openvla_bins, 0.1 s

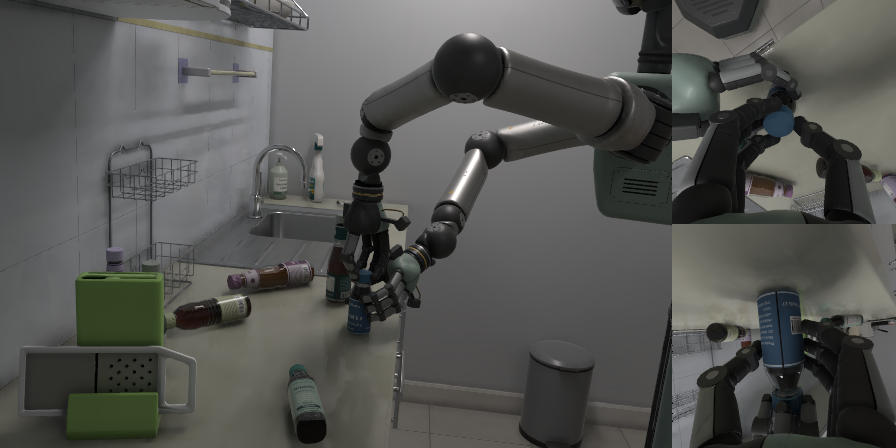R 52 158 1286, -73 52 -45, 61 19 -77, 39, tips 0 -30 145, 23 26 146, 0 26 146, -23 23 146. L 50 96 1267, -7 97 23, -67 12 -73, 28, tips 0 18 143, 23 -11 144, 0 -28 147, -23 -10 143. Base. Camera 502, 6 -97 -22

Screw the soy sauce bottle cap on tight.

128 128 128 128 128 128 48 128 128 128 128 128 128 128 128 128 128 128 128 128 128 128 125 166 136 27 128 129 129 128 128 128 128 128 128 128 127 128 128 128 128
